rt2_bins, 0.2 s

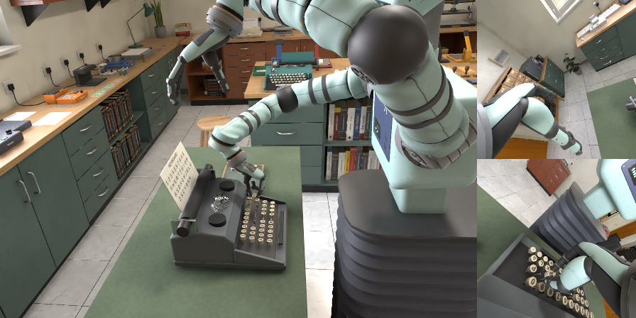R 418 -93 109, 5 7 -100, -97 23 -4, 4, tips 13 27 104, 13 49 106, 5 37 56. L 469 240 544, 0 0 -100, -86 -50 0, 81, tips 13 10 103, 18 -89 104, 3 -90 105. Base. Camera 306 888 746, 14 -88 -46, -99 -12 -7

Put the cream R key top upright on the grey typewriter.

0 126 152 127 124 122 193 255 128 128 128 128 128 128 128 128 128 128 128 128 128 128 128 0 128 128 128 128 128 128 128 128 128 128 128 128
